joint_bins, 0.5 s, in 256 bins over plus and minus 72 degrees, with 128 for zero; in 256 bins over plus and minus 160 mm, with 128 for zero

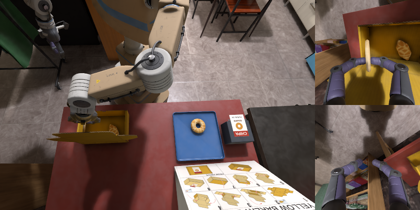R joints 99 11 -97 108 -84 -9 97, 392 -112 188, 26 0 -97, 0 100 0, 23, tips 0 -20 146, 0 19 146. L joints 93 36 -104 79 -57 4 91, 524 247 150, 26 -26 -93, -67 65 -37, 6, tips 0 13 130, 0 -10 130. Torso joints 617. Base. Camera 450 579 800, -30 -22 -93, -68 73 5

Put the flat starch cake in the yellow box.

128 128 128 128 128 128 128 47 128 128 128 128 128 128 125 127 128 126 130 127 127 0 128 128 128 128 128 128 128 128 128 128
